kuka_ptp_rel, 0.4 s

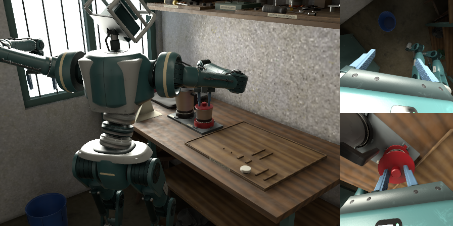R joints 66 53 -69 96 -104 93 31, 480 -287 137, 0 0 -100, 15 -99 0, 39. L joints 56 131 -56 129 111 -82 13, 196 476 285, -1 0 -100, 17 -99 0, 110. Torso joints 398. Base. Camera -1211 -536 779, 90 23 -38, 24 -97 -3

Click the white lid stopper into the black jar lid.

R: PTP_REL {A1 0.79, A2 0.35, A3 0.45, A4 0.64, A5 0.69, A6 1.11, A7 0.47}
R: GRIP(40.3)
